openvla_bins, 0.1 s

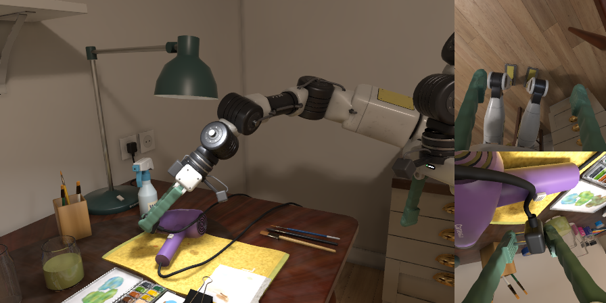R -183 161 794, -67 75 -2, 12 7 -99, 40. L 377 152 608, 13 95 29, -25 -25 93, 124. Camera 441, -4 -96 -27

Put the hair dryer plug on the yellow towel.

121 135 129 125 127 130 61 128 128 128 128 128 128 255
